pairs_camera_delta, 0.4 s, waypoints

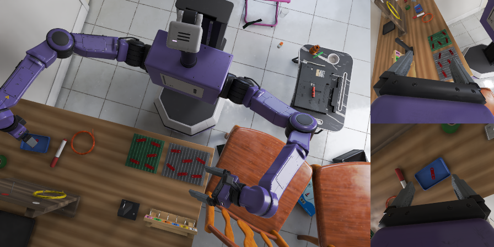R -667 56 968, -18 43 89, -85 -53 8, 93. L 55 197 802, -78 -13 62, 54 -64 54, 94. Base. Camera 1866, 0 -16 -99

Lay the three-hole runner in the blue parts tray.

R: position x=+2 y=-5 z=-12 rotation rx=+0.6 ry=+0.1 rz=+0.0 grip=+1 | L: position x=+0 y=+0 z=+0 | base forward=+0 left=+0 turn_left=+0.0
